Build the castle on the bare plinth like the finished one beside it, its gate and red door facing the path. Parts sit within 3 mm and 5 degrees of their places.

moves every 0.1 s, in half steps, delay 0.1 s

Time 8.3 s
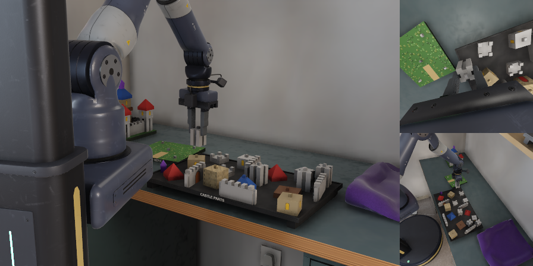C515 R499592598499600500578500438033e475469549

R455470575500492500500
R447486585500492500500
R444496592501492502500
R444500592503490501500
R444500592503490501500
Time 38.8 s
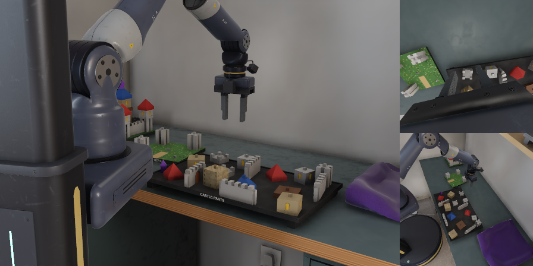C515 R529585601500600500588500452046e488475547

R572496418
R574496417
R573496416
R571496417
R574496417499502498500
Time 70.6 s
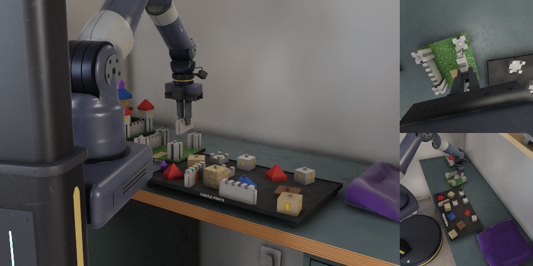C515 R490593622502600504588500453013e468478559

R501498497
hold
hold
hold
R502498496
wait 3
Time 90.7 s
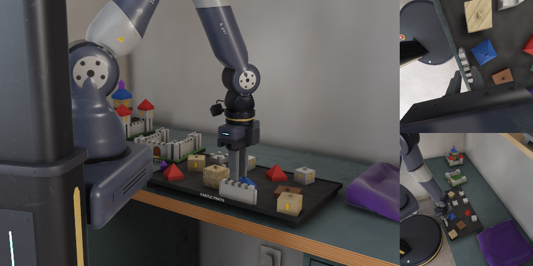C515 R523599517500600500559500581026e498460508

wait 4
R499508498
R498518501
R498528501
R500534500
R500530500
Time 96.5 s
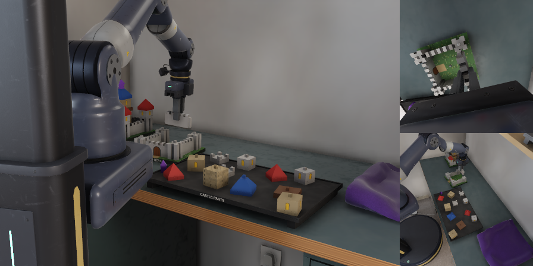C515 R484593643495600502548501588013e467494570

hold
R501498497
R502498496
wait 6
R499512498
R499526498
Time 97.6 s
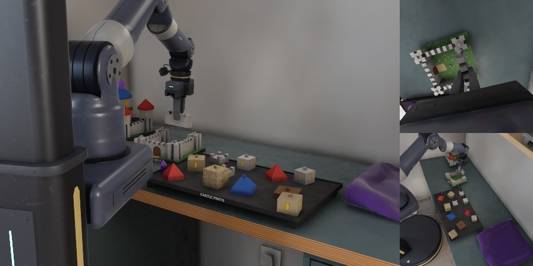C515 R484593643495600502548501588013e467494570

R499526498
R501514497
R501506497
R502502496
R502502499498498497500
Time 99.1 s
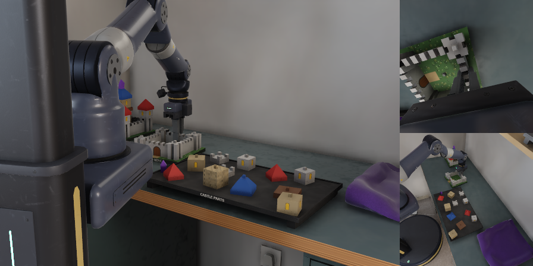C515 R483611643499600499547501588013e466505575

hold
R502498499500500500510
hold
hold
hold
R499490498
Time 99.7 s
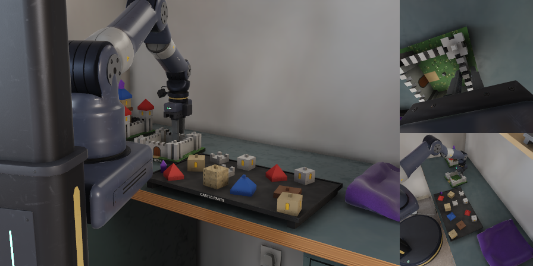C515 R484611643499600499547501588023e466505575

R499476498
R501454497
R501434494
R506424488500502500527
R516428477500502500500
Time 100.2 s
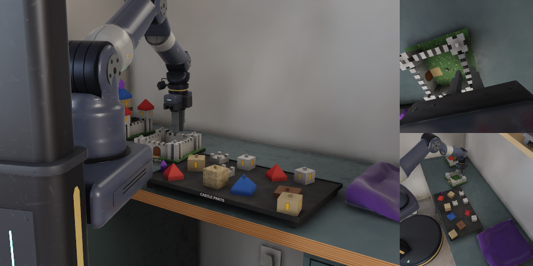C515 R484602643500600499547501588023e466499573

R530438460500502500500
R544454440500504500500
R556470427500506500500
R562486418500506500500
R565494414500506500500
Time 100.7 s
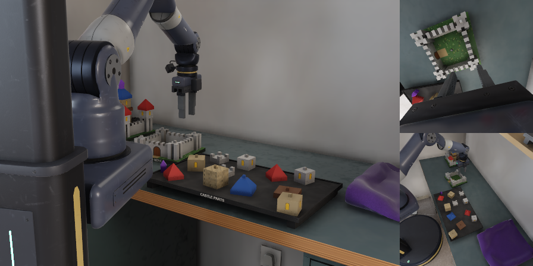C515 R493588631500600500550501587050e470483563

R565498414500506500500
R565498414500506500500
R565498414500506500500
R565498414499506498500
R565500414499506498500
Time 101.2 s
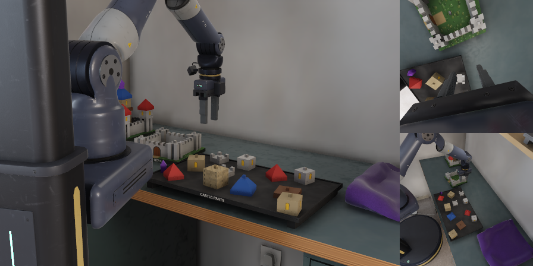C515 R510587608499600500555500584050e479474551

R566500413500506500500
R565504414500506500500
R561512419499506498500
R554528426499504498500
R541540443500504500500
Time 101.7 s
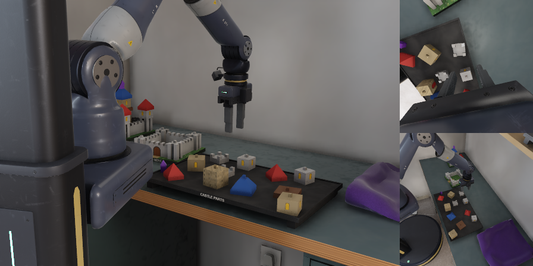C515 R528589586500600500559500580050e489470540

R525542466
R512538482
R506536491
R502528496
hold
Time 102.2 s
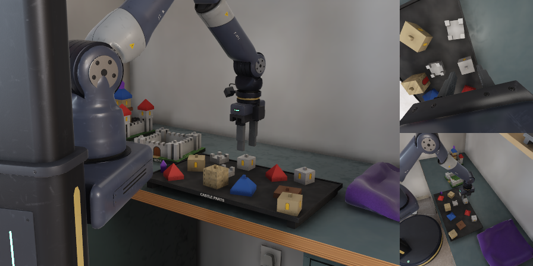C515 R534599577499600500561500579050e496475539

hold
R499498498
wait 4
R498500501
hold
hold
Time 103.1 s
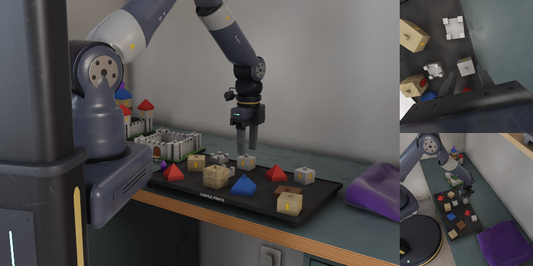C515 R534601577500600500561500579050e497476540

R499498498
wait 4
R499510498
R499520498
R499528498498500501500
R500528500
R500526500
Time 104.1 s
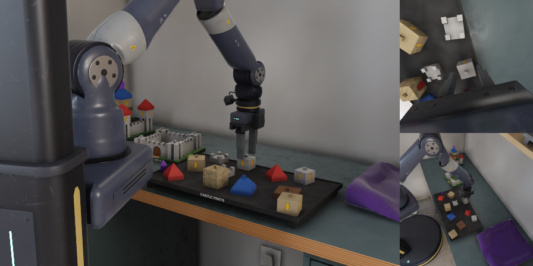C515 R534605577499600500561501579050e498478541

R500518500
R499510498
hold
hold
R499498498500500500460
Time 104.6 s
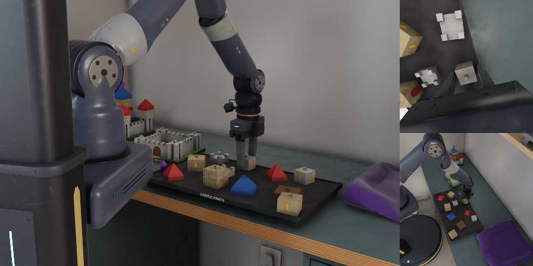C515 R534610577499600500561501579050e499481543

R499498498500500500460
R500498500502500499460
R500500500502500499462
hold
hold
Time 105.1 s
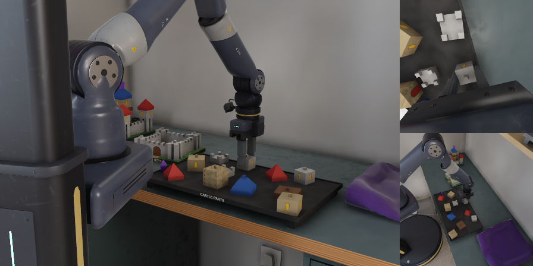C515 R534610577499600500561500579037e499481543

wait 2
R499488498
R499472498
R498450501
R492434506
R479430519
R467438533498498501500
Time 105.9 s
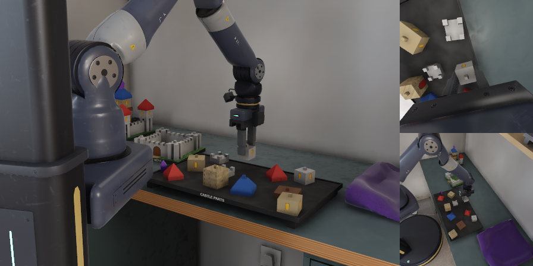C515 R534600578500600500561500579037e496475540

R452450553498496501500
R439466569500496500500
R431480579502496499500
R429488581500494500500
R429494581501494502500
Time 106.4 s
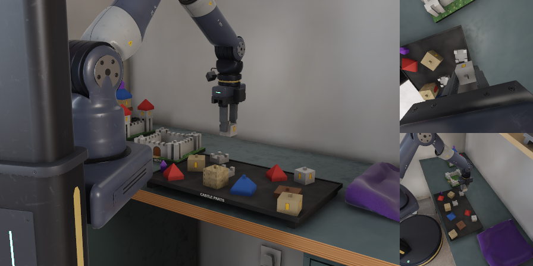C515 R520589593500600500558500581037e484470544

R428494582501496502500
R428494579500496500500
R427494580500494500500
R428494579
R429492581503496501500
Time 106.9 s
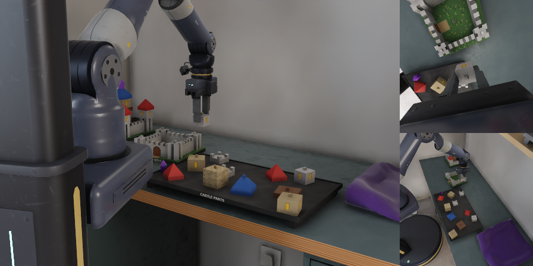C515 R501587615500600499554501584037e474475555

R431492579503494501500
R429494581501494502500
R428498579500494500500
R430502578
R440512568503496501500
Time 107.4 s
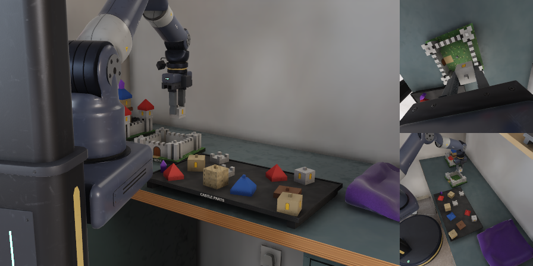C515 R481586637500600499550501587037e464485566

R451522556501496502500
R470524533
R484522516
R496518505
R498514501
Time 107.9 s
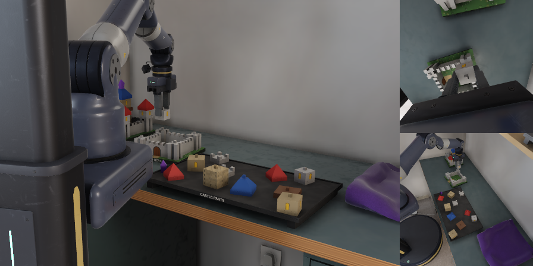C515 R470592650500600499548501588037e458498574

R500508500
hold
hold
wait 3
R502498496
hold
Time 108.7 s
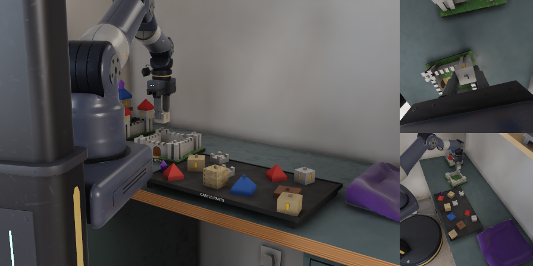C515 R470594651499600499548501588037e458500574

hold
hold
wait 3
R501510497
R501524497503498501500
R502526499
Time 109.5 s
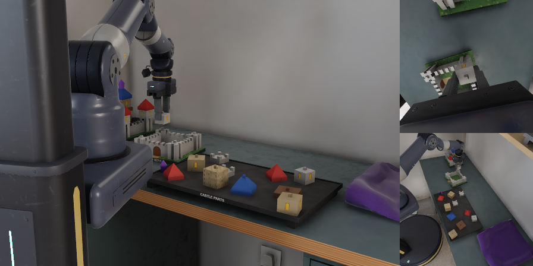C515 R470596650499600500548501588037e458500574

R502518499
R501514497
R501510497
hold
R502500499
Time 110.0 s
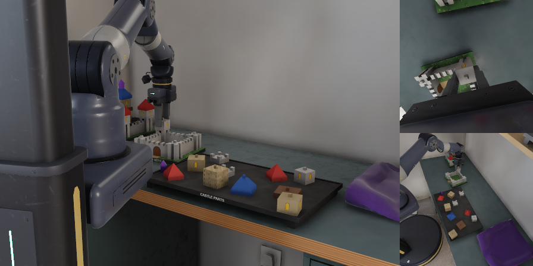C515 R470600650499600500547500588037e458503575

hold
hold
R499498498500500500510
hold
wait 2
R501496497
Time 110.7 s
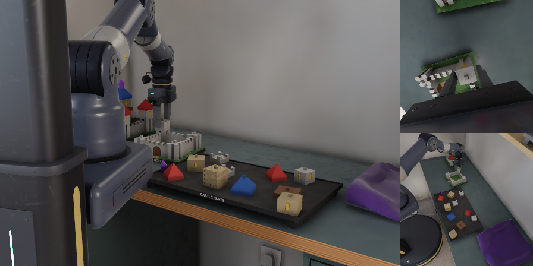C515 R470601650499600500547500588047e458503575

R501484497
R502466499
R502444496
R503430493500500500505
R507430483
